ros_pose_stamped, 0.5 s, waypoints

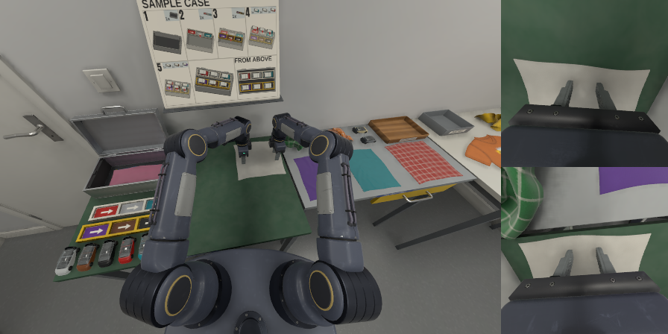R 667 -138 20, 3 0 -100, -99 -16 -3, 44. L 640 42 22, 4 1 -100, 99 16 4, 44. Base. Head 0 52. Camera 50 0 705, 61 0 -79, 0 -100 0
right_pose: {position: {x: 0.6675, y: -0.1384, z: 0.0204}, orientation: {x: -0.761, y: 0.649, z: -0.009, w: 0.010}}
right_gripper: {position: 0.0441}
left_pose: {position: {x: 0.6398, y: 0.0416, z: 0.0218}, orientation: {x: 0.648, y: 0.761, z: 0.014, w: 0.012}}
left_gripper: {position: 0.0441}
base: {forward: 0.0000, left: 0.0000, turn_left: 0.000}
head: {pan: 0.001, tilt: 0.909}

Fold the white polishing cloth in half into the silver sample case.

right_pose: {position: {x: 0.6732, y: -0.1375, z: 0.0184}, orientation: {x: -0.761, y: 0.649, z: 0.001, w: 0.001}}
left_pose: {position: {x: 0.6454, y: 0.0425, z: 0.0200}, orientation: {x: 0.648, y: 0.762, z: -0.001, w: 0.001}}
